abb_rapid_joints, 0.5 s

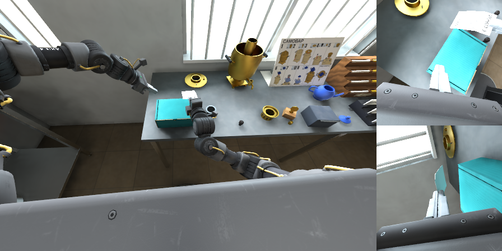R joints 21 9 -59 114 57 -46 -97, 582 -58 956, 97 16 -21, -21 -1 -98, 0. L joints 100 28 -121 84 -29 19 -96, 649 127 959, 19 -55 -82, -95 -32 0, 0. Torso joints 747. Base. Camera 119 -6 1429, 53 -5 -85, -9 -100 0
T_ROB_R: MoveAbsJ [21.1,9.4,-59.3,113.6,57.3,-45.9,-96.7], vmax, fine, tool0;
T_ROB_R: g_MoveTo 0.0;
T_ROB_L: MoveAbsJ [100.4,28.5,-120.8,83.9,-29.2,18.6,-96.1], vmax, fine, tool0;
T_ROB_L: g_MoveTo 0.0;
Set_torso [747.1];
Set_base [0.0,0.0,0.0];

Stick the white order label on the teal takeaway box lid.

T_ROB_R: MoveAbsJ [16.9,-4.8,-65.4,98.9,66.8,-33.0,-101.3], vmax, fine, tool0;
T_ROB_L: MoveAbsJ [95.8,20.3,-119.0,81.5,-28.5,12.7,-92.5], vmax, fine, tool0;
T_ROB_L: g_MoveTo 0.3;
